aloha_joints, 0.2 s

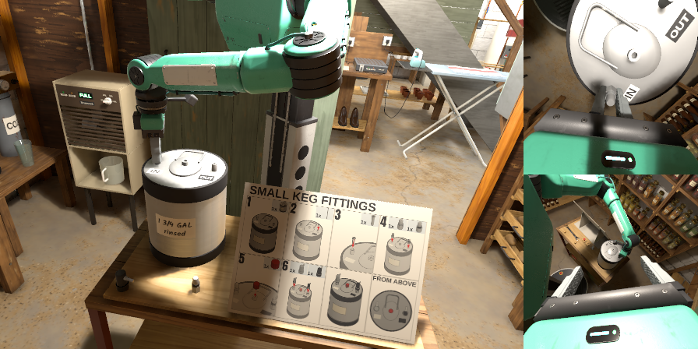R joints 85 38 -27 141 -72 89 7, 319 -81 749, 24 72 -66, 93 3 37, 110. L joints 72 38 -92 104 -107 80 -143, 541 155 279, -1 0 -100, 50 87 -1, 18. Torso joints 862. Base. Camera 882 891 687, -61 -62 -49, -75 66 8
[1.249, 0.671, -1.613, 1.809, -1.871, 1.398, -2.498, 0.17, 1.488, 0.655, -0.473, 2.456, -1.264, 1.557, 0.123, 1.00, 0.862, 0.000, 0.000, 0.000]

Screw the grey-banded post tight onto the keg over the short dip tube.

[1.254, 0.672, -1.621, 1.811, -1.872, 1.386, -2.599, 0.29, 1.488, 0.655, -0.473, 2.455, -1.263, 1.557, 0.123, 1.00, 0.862, 0.000, 0.000, 0.000]
